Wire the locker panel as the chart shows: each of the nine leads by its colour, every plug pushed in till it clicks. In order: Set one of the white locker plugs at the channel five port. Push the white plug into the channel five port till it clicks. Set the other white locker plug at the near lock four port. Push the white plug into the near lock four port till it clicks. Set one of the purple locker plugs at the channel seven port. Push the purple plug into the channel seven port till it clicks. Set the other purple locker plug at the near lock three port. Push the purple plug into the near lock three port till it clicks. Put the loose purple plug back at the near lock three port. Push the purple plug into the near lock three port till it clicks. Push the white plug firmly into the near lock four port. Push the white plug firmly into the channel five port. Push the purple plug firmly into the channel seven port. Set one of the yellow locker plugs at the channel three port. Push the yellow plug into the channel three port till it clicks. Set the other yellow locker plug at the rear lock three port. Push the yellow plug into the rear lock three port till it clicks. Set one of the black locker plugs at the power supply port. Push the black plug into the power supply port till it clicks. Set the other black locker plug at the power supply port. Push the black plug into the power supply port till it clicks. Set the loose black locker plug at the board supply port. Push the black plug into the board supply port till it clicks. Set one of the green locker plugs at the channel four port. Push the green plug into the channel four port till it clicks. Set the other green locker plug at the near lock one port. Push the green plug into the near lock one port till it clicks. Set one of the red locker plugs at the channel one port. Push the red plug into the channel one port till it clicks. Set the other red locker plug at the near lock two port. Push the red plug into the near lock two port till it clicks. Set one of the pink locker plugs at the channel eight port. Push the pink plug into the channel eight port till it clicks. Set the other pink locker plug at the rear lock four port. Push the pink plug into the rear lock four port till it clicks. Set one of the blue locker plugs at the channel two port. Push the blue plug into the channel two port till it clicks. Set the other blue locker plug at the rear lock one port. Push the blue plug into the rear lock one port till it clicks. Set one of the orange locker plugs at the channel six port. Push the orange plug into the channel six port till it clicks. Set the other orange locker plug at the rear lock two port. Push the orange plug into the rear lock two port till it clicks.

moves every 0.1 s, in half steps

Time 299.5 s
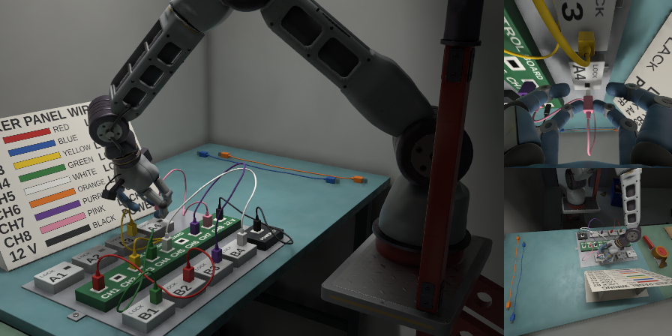C519 R449626539524588540415499553046t518470630i518531629m482514645r482487645e501505502

Rm500487494r500513494
hold
hold
hold
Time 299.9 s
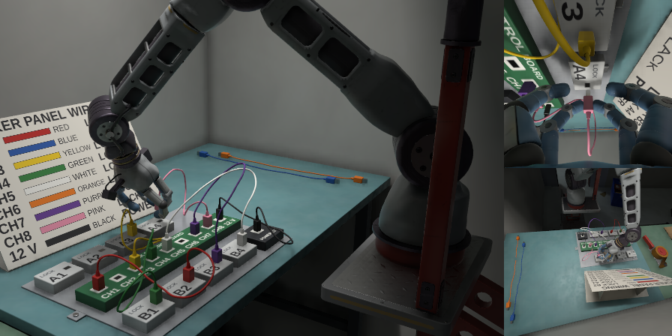C519 R449626539524588540415499553046t518470630i518531629m482513644r482487645e501505502

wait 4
R500506500502500498500
R500512498505502495500
R498516498505502495500
R498514498
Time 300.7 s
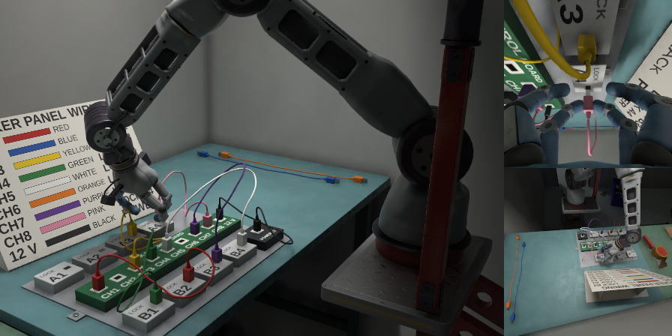C519 R449628539527587542416500554046t518469630i518531629m482513644r482487645e498507502

R500516500
R500516500
R500518502
R502518502
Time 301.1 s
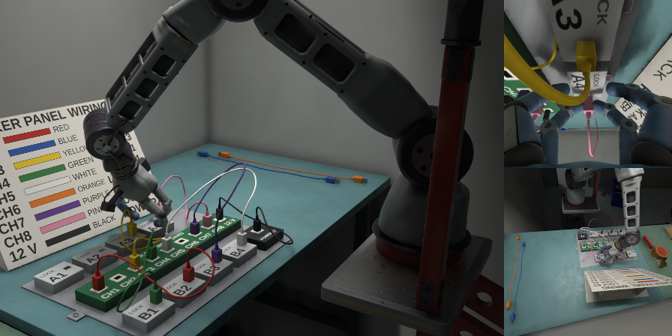C519 R449631539527586543416500554046t518469630i518531629m482513644r482487644e497509502

R502514502
hold
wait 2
Rm500507500r500493500
Rm500506499r500494499
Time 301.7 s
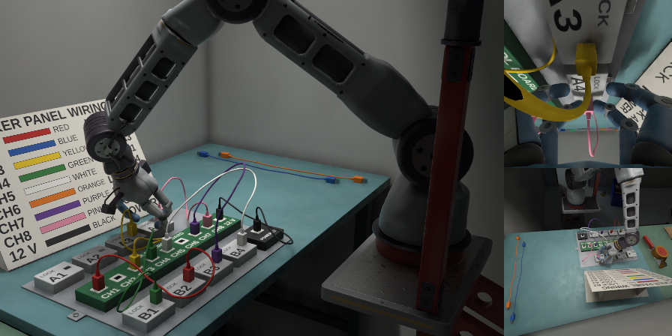C519 R449632539527586543416500554046t518469630i518531629m482514644r482486644e496510502

Rm500506498r500494498
Rm500507500r500494500
R500500500m500503502r500497502
Rm500499502r500501502
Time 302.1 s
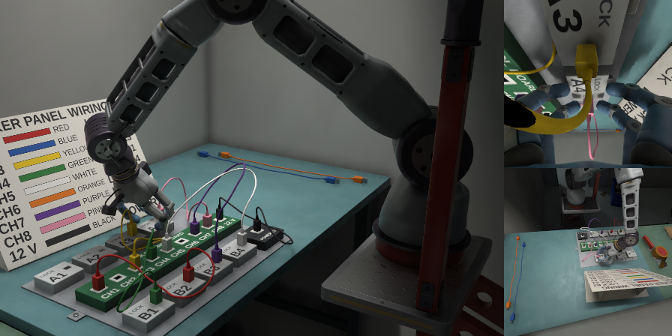C519 R449633539527586542416500554046t518469630i518531629m482522643r482479643e496510502

Rm500497502r500503502
Rm500498502r500502502
hold
hold
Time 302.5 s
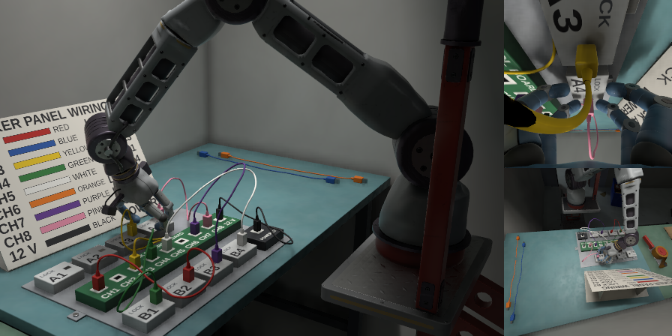C519 R449633539527586542416500554046t518470630i518531629m482520646r482481646e496510502

R500474502
R503450504
R502460502
R500488502
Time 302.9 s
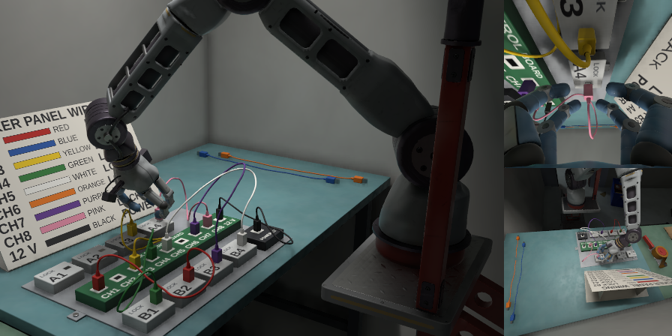C519 R449626539527586542416500554046t518470630i518531629m482520646r482481646e500506502

hold
hold
Rm500494501r500507501
Rm500493501r500507500
Rm500492500r500508500
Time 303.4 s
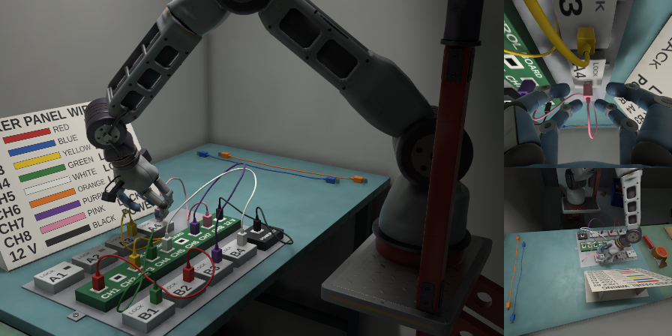C519 R449626540527586542416500554046t518470630i518531629m482516647r482485647e499506502

Rm500490498r500509498
hold
Rr500505499
Rm500495499r500505499
Rm500492498r500507498
Rm500490497r500510497
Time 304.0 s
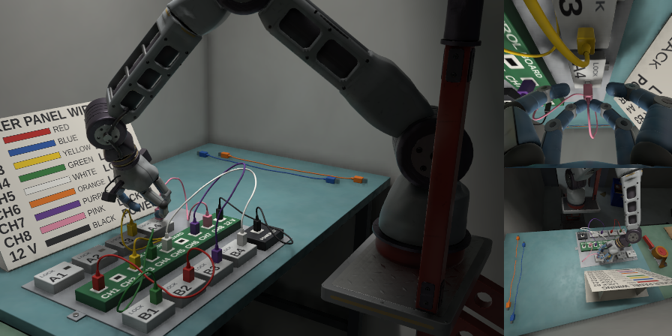C519 R449626540527586542416500554046t518469630i518531629m482509647r482491647e499506502

Rm500489496r500511496
Rm500488495r500512495
Rm500487494r500513494
R500502500
R500508500
R500516502
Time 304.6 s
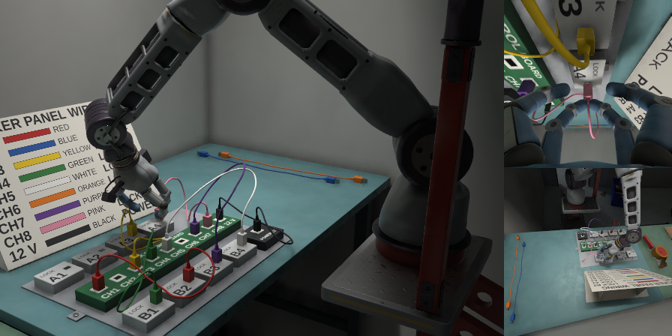C519 R449626540527586543416500554046t518470630i518531629m482508646r482492646e499506502

R502522502
R502524502m500496498r500504498
R502522502m500494498r500506498
R502516500m500493497r500508498
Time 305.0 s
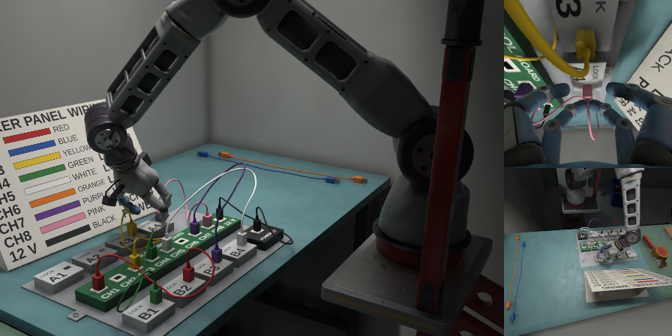C519 R449628540527586543416500554046t518469630i518531629m482508645r482491645e498507502

R500508498m500491498
R500502498r500507500
R500500498m500491498
hold
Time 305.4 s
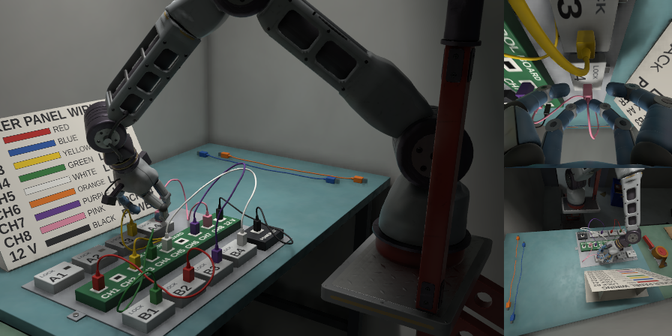C519 R449627540527586543416500554046t518469630i518531629m482508647r482491647e499507502

Rm500497498r500505497
Rm500496497
Rm500506499r500494499
Rm500506499r500494499
Rm500506499r500494499
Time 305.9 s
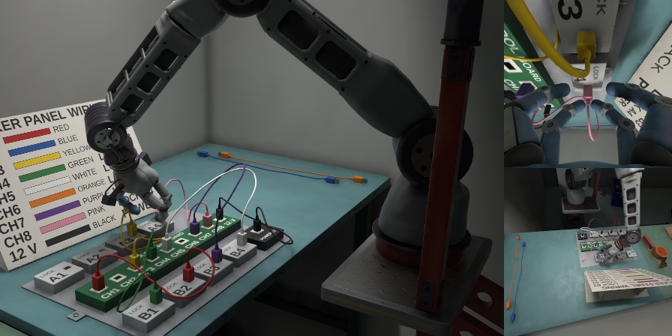C519 R449628539527586542416500554046t518470630i518531629m482513646r482487646e499507502

Rm500509501r500491501
Rm500507501r500493501
Rm500505501r500496501
hold
hold
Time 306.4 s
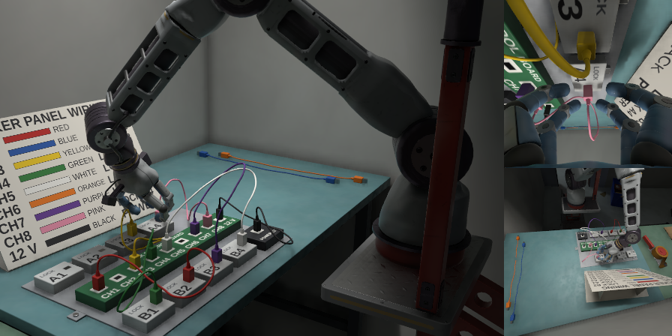C519 R449628539527586542416500554046t518470630i518531629m482520646r482481646e499507502

hold
hold
R497476492500498502500
R494448483501496508500
R494416475502492514500
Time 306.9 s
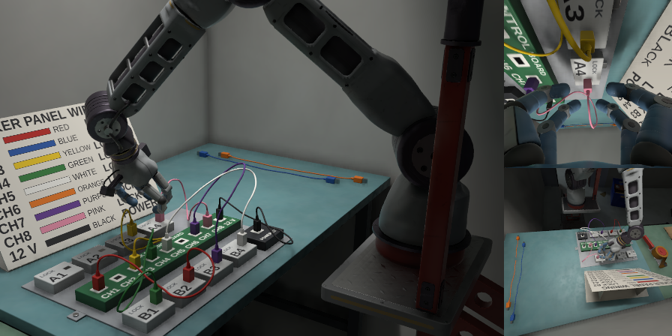C519 R448620537523587543414496552046t518470630i518531629m482520646r482481646e502503500

R501398478506484517500
R520390497513468520500
R540402525519452520500
R562428554519444518500
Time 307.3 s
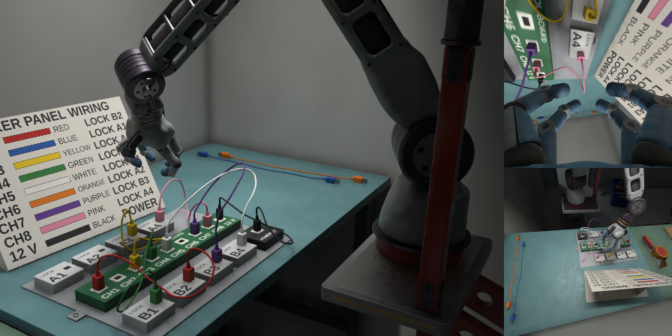C519 R453598539496584555405479525046t518470630i518531629m482520646r482481646e522485496

R575456574516442514500
R585476585508446511500
R585488589498456512500
R585496591481478523500
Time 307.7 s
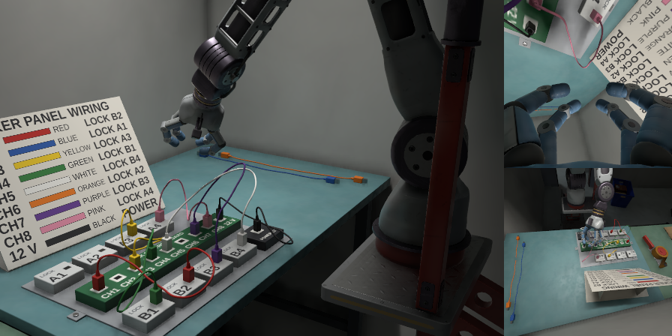C519 R470594558468580550406468491046t518470630i518531629m482520646r482481646e546474501

R581500590468498531500
R579504586461510536500
R576508584459512538500
R578510584464500533500
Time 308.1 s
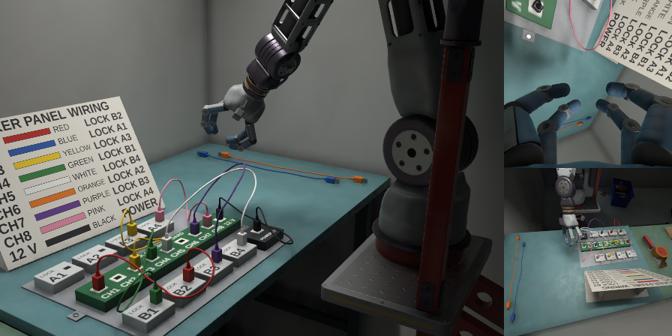C519 R486595576448580529418444508046t518470630i518531629m482520646r482481646e559472510

R582514581473478522500
R581516576479460511500
R578518570486446500500
R574520566489438491500
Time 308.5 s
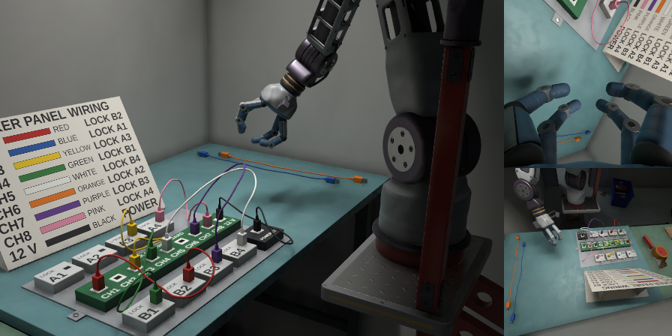C519 R503598591439579498421439490046t518470630i518531629m482520646r482481646e564477530

R572520565490434485500
R567520561491434479500
R563518558492436473500
R554516553492440469500
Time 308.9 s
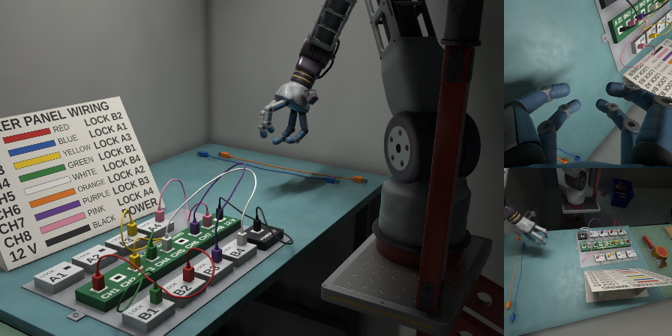C519 R519602603461586467425449457046t518470630i518531629m482520646r482481646e564488550

R547516550491446465500
R541516547493450463500
R536516543493454461500
R532516542492458459500
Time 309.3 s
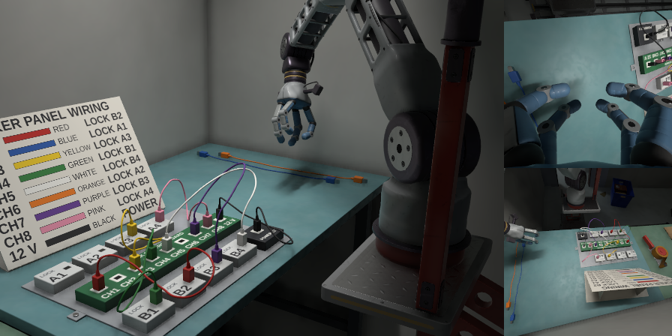C519 R530606613499589454433465434046t518470630i518531629m482520646r482481646e557501562

R530520540492462457500
R530522538492466455500
R530524538491470453500
R530530540491474453500
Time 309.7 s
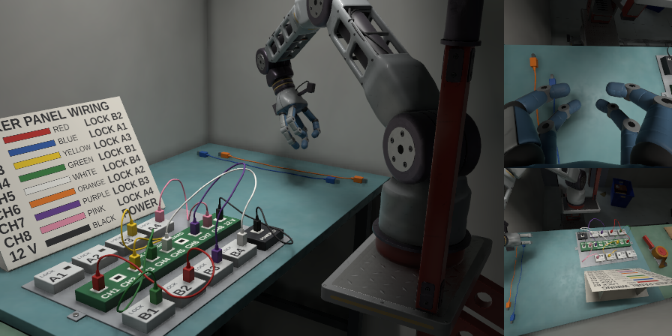C519 R540610621539579452441482421046t518470630i518531629m482520646r482481646e548516572

R530536540491476451500
R532546540491480447500
R534556542493482447500
R531560536494490460500
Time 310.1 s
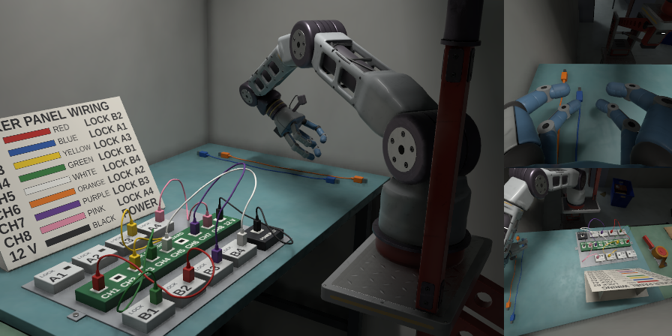C519 R549619631570555455447497415046t518470630i518531629m482520646r482481646e540540581

R524556527497496478500
R514538516501498490500
R505518505
hold
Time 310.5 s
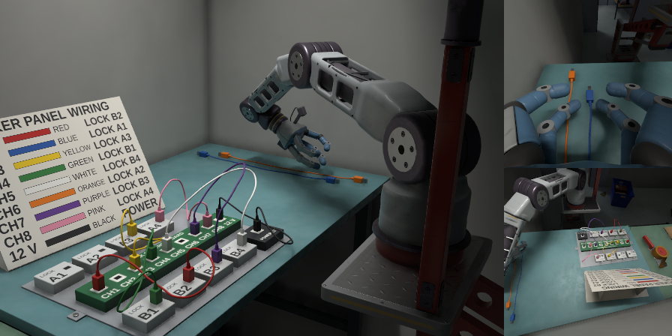C519 R552626634574550455448500415046t518470630i518531629m482520646r482481646e539552584

hold
R498500498
hold
R500502498
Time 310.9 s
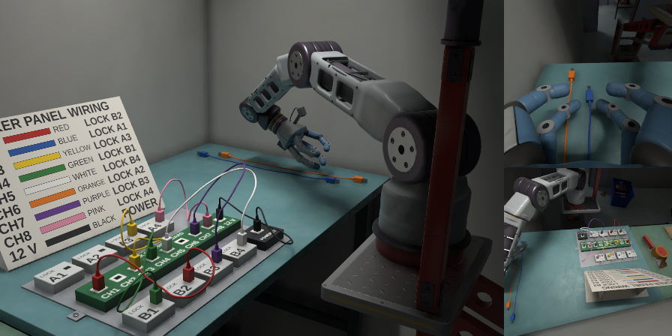C519 R552626633574550455448500415046t518470630i518531629m482520646r482481646e539552584

R507510493
R514520488
R526532480498498502500
R529538480
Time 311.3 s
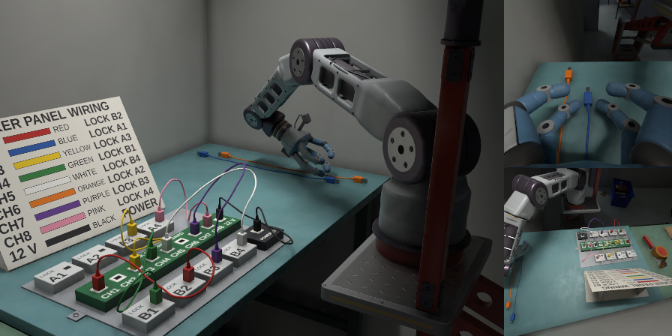C519 R556631630574550455449499414046t518470630i518531629m482520646r482481646e540550584

R524532485
R515524490
R507512495
hold
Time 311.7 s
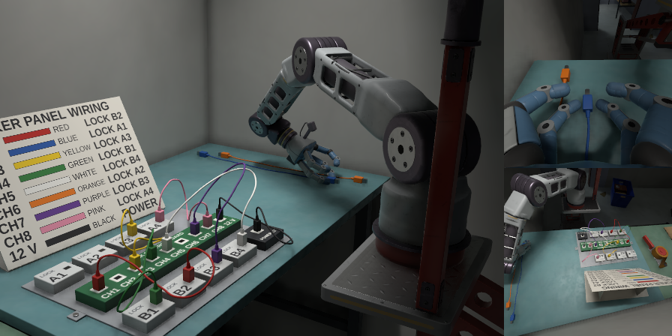C519 R559635628574550455449499414046t518470630i518531629m482520646r482481646e542550584

hold
Rm500496500r500503500
Rm500486495r500514495
hold
Rm500487495r500513495
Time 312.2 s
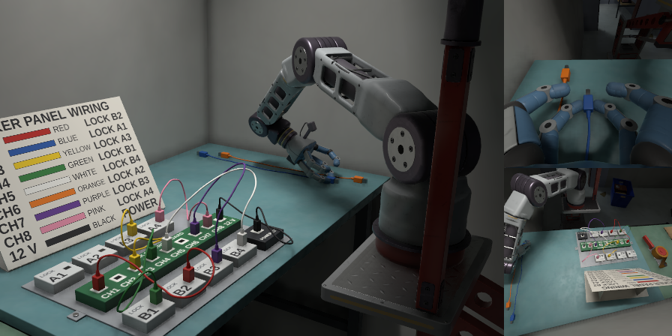C519 R559635628574550455449499414046t518470630i518531629m482514645r482486645e542550584

Rm500487494r500513494
hold
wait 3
R495476493
R487450482502500500500
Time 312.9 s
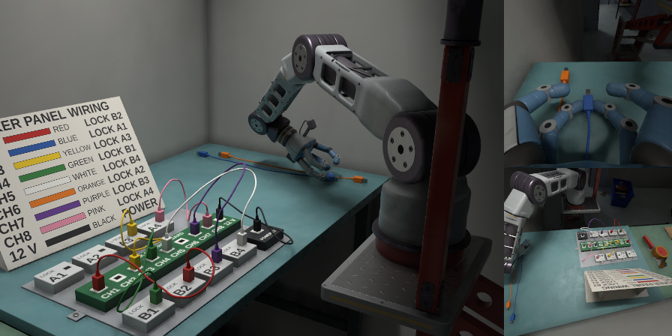C519 R558632627574550455449499414046t518469630i518531629m482513644r482486645e542548584

R472428459508506503500
R459422439517512504500
R451424424523518505500
R444436415525520507500
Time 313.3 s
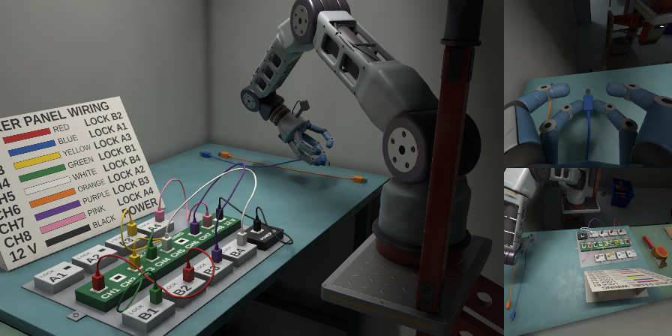C519 R551618616570557456442508419046t518470630i518531629m482513644r482486645e540526574

R439444410529524508500
R437450408531526508500
R434452406534528509500
R434454406536528511500
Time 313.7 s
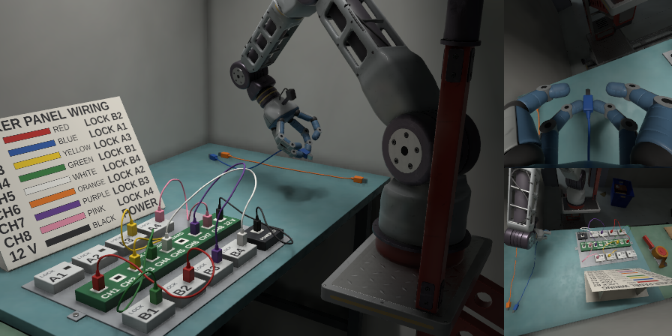C519 R535606593557573461426523436046t518470630i518531629m482513644r482486645e539504557

R432456406538530511500
R432456406540532511500
R430456407542532510500
R428458407542532510500
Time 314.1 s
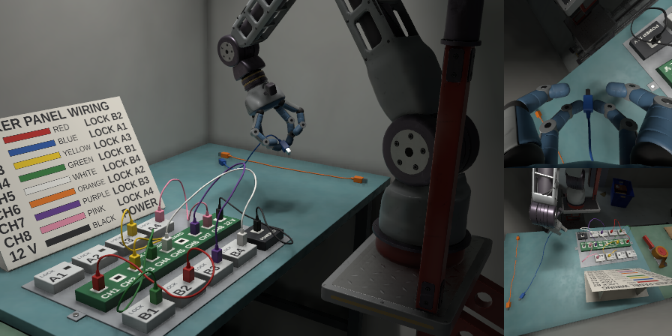C519 R520597574544586474413533463046t518470630i518531629m482513644r482486645e541487536

R427462407542534512500
R428462407542534512500
R427466407542532512500
R423470408540532513500
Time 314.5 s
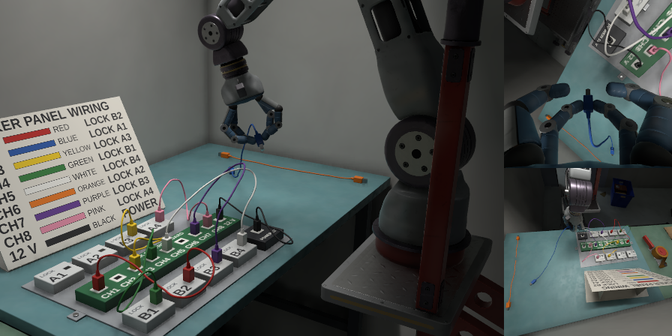C519 R504590554532594495405532496046t518470630i518531629m482513644r482486645e546476514

R421476408540532513500
R421482408540532511500
R418488406538530511500
R419496408536528511500
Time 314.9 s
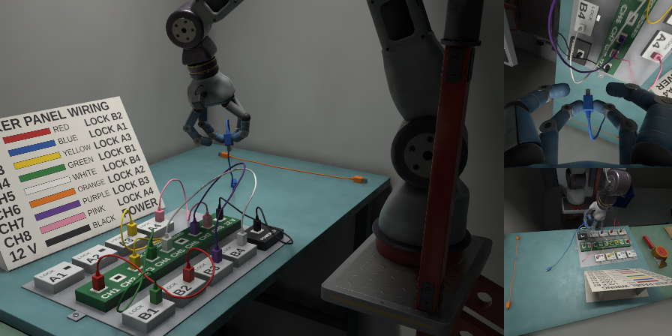C519 R486586534526595517406521526046t518470630i518531629m482513644r482486645e546474501

R419506408534528509500
R417516411531526508500
R417526411529524508500
R421532412527520508500
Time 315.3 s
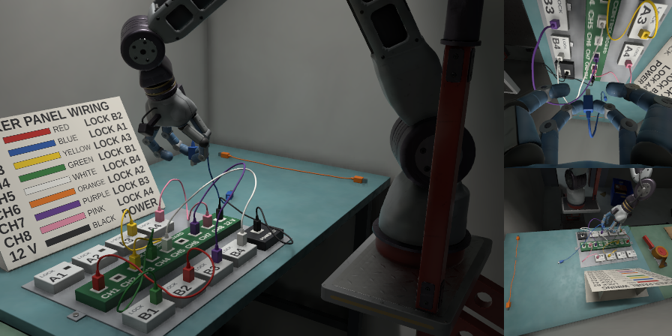C519 R469590515526590534412508547046t518470630i518531629m482513644r482486645e533479492

R423538414521516507500
R425544413515512506500
R429548413508506503500
R435552410502502502500
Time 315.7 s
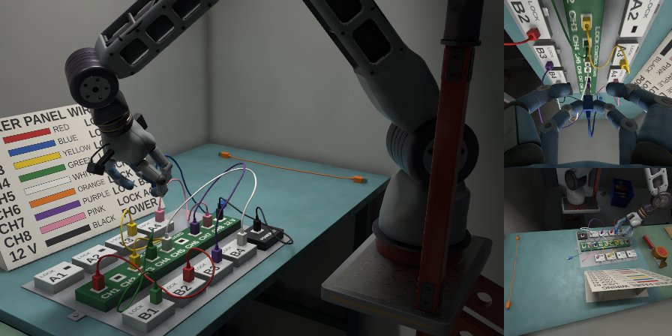C519 R453599497526587542415500553046t518470630i518531629m482513644r482486645e516489481

R441558413
R446566415
R455580423
R465588436
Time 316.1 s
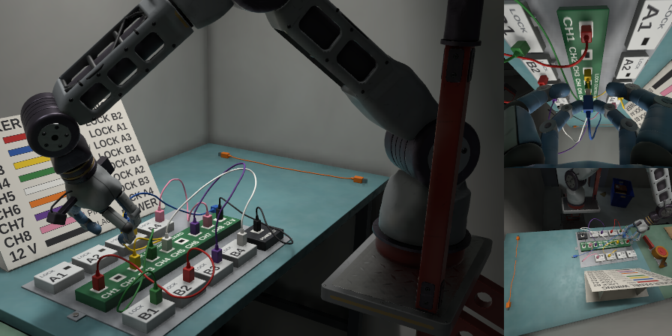C519 R442615479526587542416500553046t518470630i518531629m482513644r482486645e502503471

R476580459
R487562480
R495534493
R500512498
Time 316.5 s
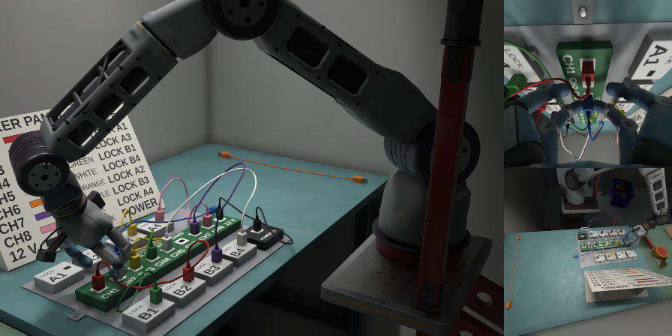C519 R440626475526587542415500553046t518469630i518531629m482513644r482486645e496513467

hold
hold
hold
Rm500491499r500510498
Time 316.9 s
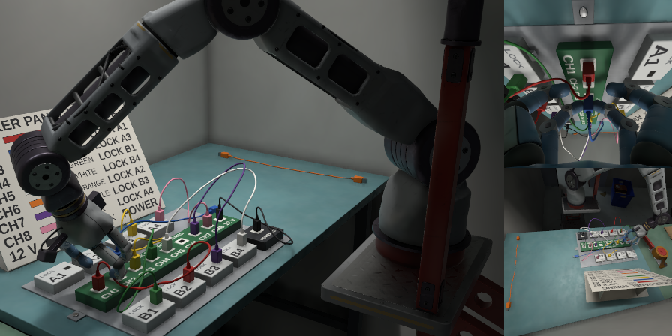C519 R440626475526587541415500553046t518469630i518531629m482513644r482486645e496513467

Rm500487494r500513494
hold
Rm500486493
hold
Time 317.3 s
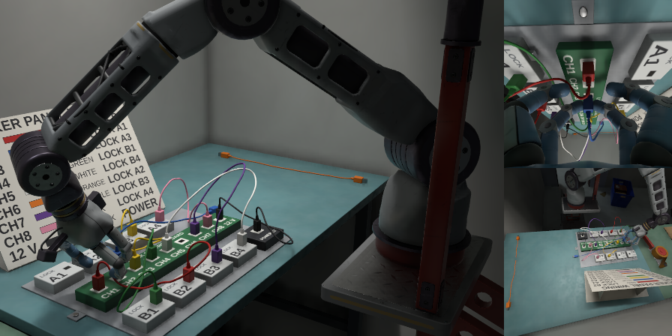C519 R440626475526587541415500553046t518470630i518531629m482513644r482486644e496513467

hold
hold
hold
hold
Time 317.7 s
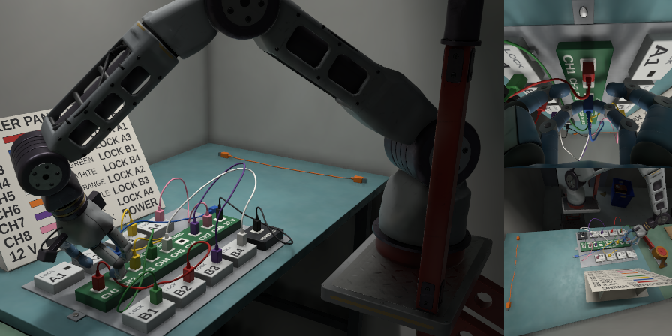C519 R440626475526587541415500553046t518470630i518531629m482513644r482486644e496513467

hold
R498506500502500500500
R496510499504500497500
R496514499
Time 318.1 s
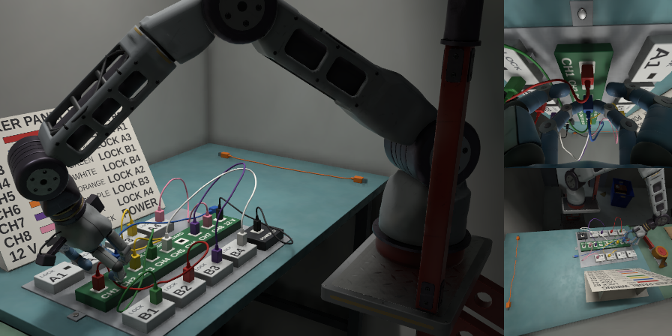C519 R439628475527586542415500553046t518470630i518531629m482513644r482486644e495514467

R498514500
R500516500
R500516500
R500516502
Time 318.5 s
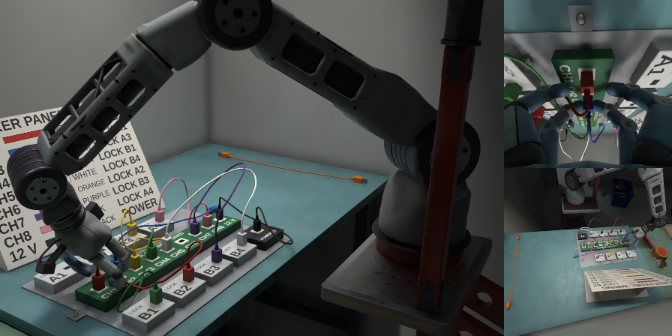C519 R439631475527586543415500553046t518470630i518531629m482513644r482486644e493516466

R502518502
R502514502
hold
hold
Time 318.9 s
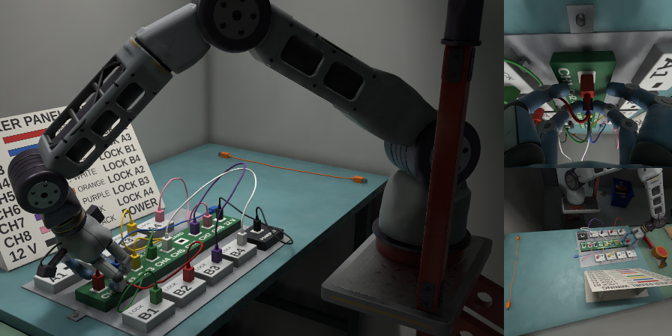C519 R440632475527586543415500553046t518470630i518531629m482513644r482486644e493517466

Rm500495498r500505498
Rm500506499r500493499
Rr500494498
Rm500506498r500494498
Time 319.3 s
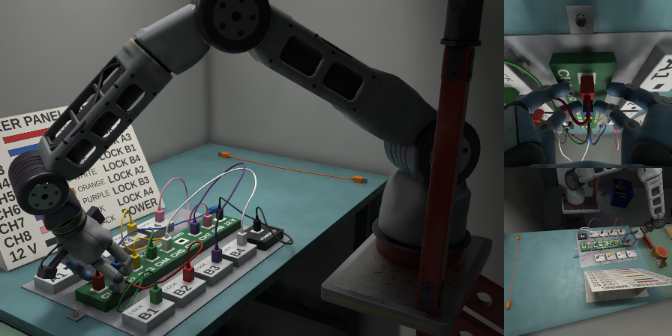C519 R440633475527586543415500553046t518470630i518531629m482517643r482482642e493517466

Rm500507501r500495501
Rm500503503r500499503
R500500500m500499502r500503502
Rm500497502r500503502
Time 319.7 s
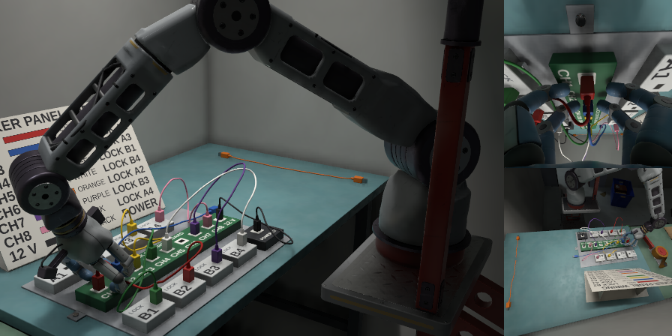C519 R440633475527586543415500553046t518469630i518531629m482520645r482480644e493517466

Rm500498502r500501502
Rm500500502
hold
hold
R500474500
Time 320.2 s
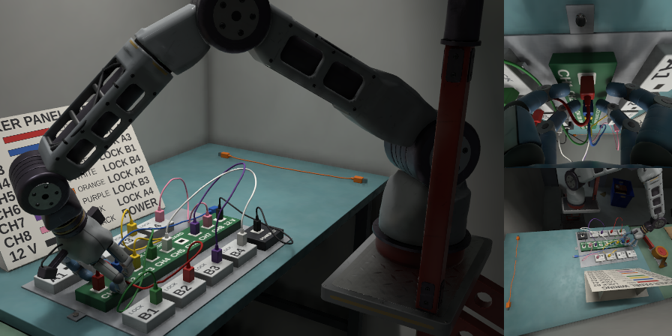C519 R440632475527586543415500553046t518470630i518531629m482520647r482480646e493517466

R500452500
R500462500
R500488500
hold
